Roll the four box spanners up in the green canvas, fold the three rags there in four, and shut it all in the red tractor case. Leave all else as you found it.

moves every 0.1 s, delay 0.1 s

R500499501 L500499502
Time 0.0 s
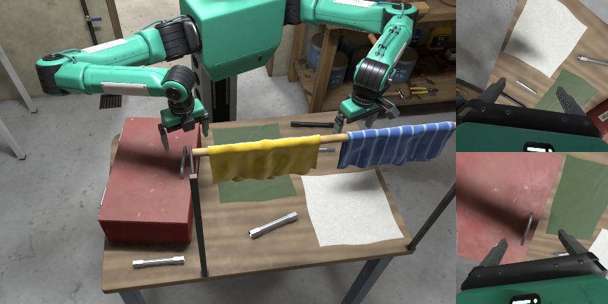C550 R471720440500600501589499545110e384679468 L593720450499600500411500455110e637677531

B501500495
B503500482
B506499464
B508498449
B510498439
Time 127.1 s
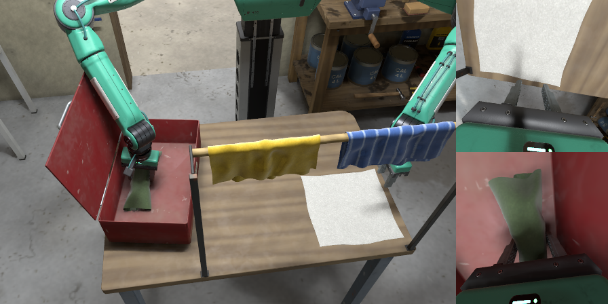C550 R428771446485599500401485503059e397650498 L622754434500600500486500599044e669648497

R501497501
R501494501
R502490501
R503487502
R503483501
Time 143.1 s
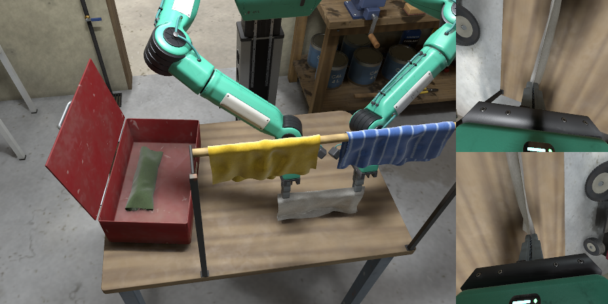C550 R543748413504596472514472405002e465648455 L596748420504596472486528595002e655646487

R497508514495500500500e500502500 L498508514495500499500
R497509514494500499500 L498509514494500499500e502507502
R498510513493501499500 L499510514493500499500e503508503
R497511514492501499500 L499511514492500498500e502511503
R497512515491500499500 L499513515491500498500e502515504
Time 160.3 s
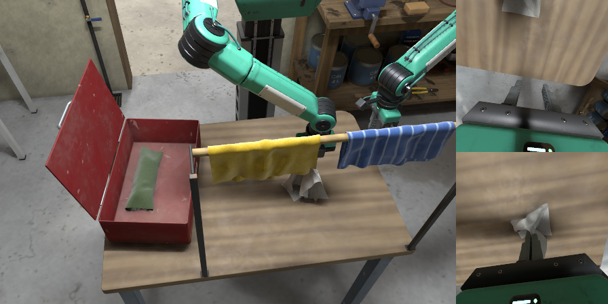C550 R565748441500600501599500514002e487642454 L618737466500600500486500599044e684637513

R498511516
R498510516
R498510516
R498511515
R498511515
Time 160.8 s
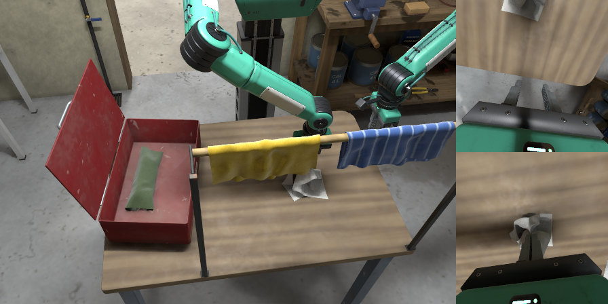C550 R565754449500600501599500514002e488645454 L618737466500600500486500599044e684637513

R498511516
R498511516
R498510515
R498510515
R498510515
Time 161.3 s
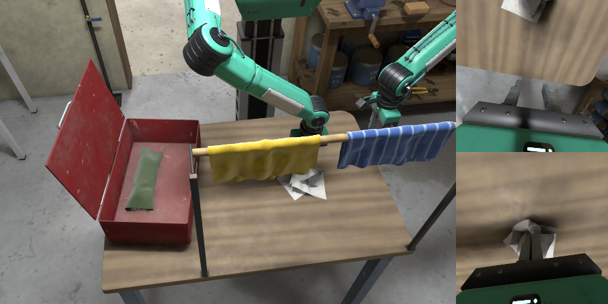C550 R564760457500600501599500514002e490649455 L618737466500600500486500599044e684637513

R498509515
R497508515
R497508515
R497509514e504504501
R497509514e506507502
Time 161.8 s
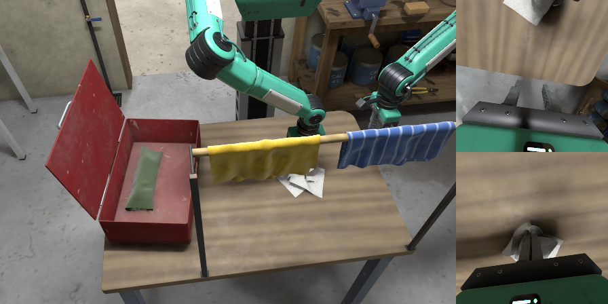C550 R563766465500600501599500514002e491652455 L618737466500600500486500599044e684637513

R497508514e498512502
R497507514e493516502
R497506512e493515502
R498505509e498511502
R499503506e501507502
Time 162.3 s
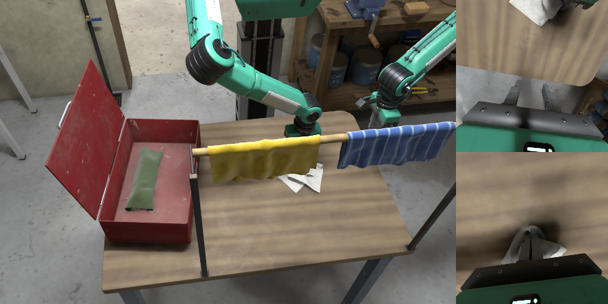C550 R562770471500600501599500514002e490658456 L618737466500600500486500599044e684637513

hold
hold
hold
hold
R498499501500500500510
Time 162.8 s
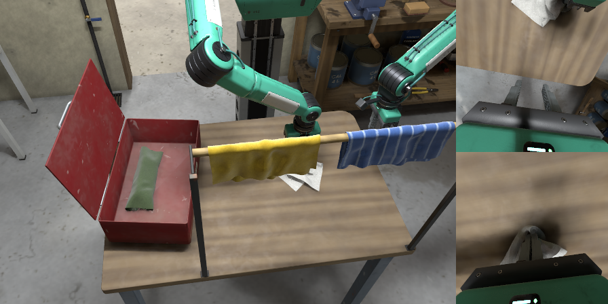C550 R562771473500600501599500514002e490659457 L618737466500600500486500599044e684636513

R499499501500500500506
R499499501499500500507
hold
hold
hold
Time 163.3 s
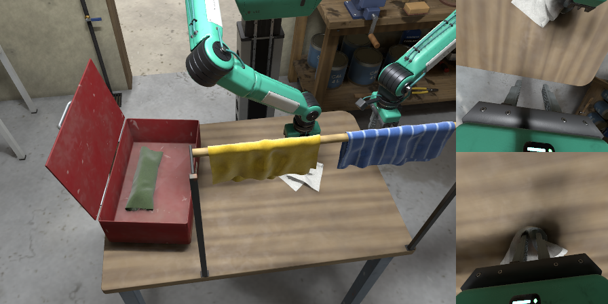C550 R562771473500600500599500514018e490659457 L618737466500600500486500599044e684636513

R499497501500500500510
R499494501
R499488501
R499482501
R498477500
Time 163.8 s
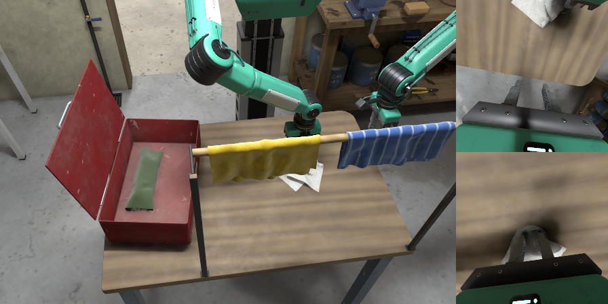C550 R562768473500600500599500514028e490657456 L618737466500600500486500599044e684636513

R498476500500501500500
R496479498500505500503
R494485494500509500500
R492490491500513500500 L498499500
R490493489500516500500 L496500499
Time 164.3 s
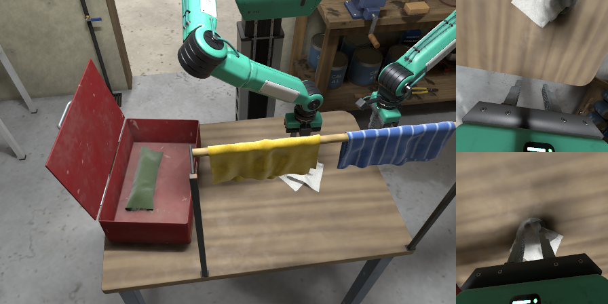C550 R561758471500600500600500505031e486651455 L618737466500600500486500599044e684636513

R489495487500518499500 L493502496
R489496486500519499500 L489504493
R489496487500518500503 L486505490
R489496488500518500500 L484506488
R490496488500518500500 L483507487500500500497
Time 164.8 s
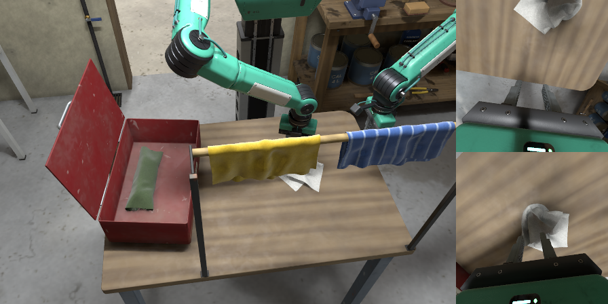C550 R555756464500600500596500472034e478650454 L613739462500600500486500599044e681638509

R490496487500518500500e490498500 L482507487
R489495487500518500500e490497500 L482507487e482505481
R489495487500519500500e490497500 L482507487
R489496487500519500500e489500501 L482507487
R490496487500518500500 L482507487
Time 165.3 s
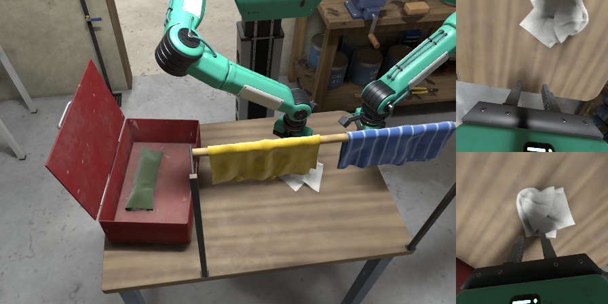C550 R550754456500600501581500441034e472648454 L604744454500600501486499599041e672641499

R489496488500518500503 L483507487
R489496488499518500500 L483507487
R490495487499518499500 L484506487
R490495487500518499500 L486506489
R490496488500518500500 L488504492
